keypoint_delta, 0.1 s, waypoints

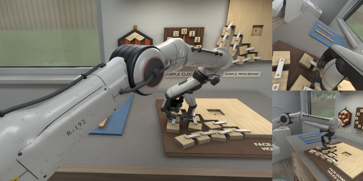R 178 357 653, 3 100 -1, -96 3 28, 2, tips 24 48 155, 26 83 153, 9 62 106, -14 57 94, -30 55 84. Base. Camera 389, 0 32 95, 100 1 0

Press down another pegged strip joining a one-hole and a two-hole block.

R501496500508499497499500500t500501499i498505507m500500499r500500500l500499499 B500500500
